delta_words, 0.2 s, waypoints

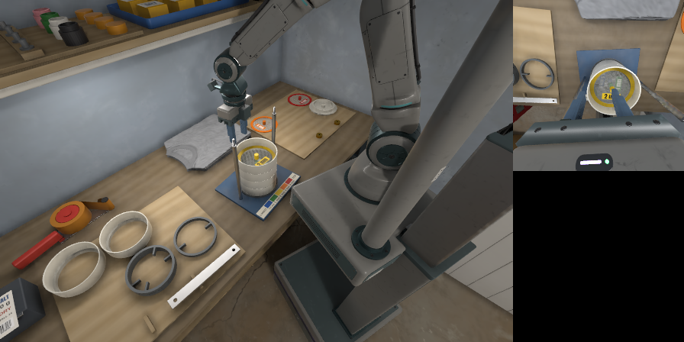R -72 476 614, 1 100 0, 57 0 82, 48. Base. Camera 736, -2 73 69, 100 3 0

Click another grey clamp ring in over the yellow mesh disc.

R left 42 down 5 near 39 ccw 7 B500500500
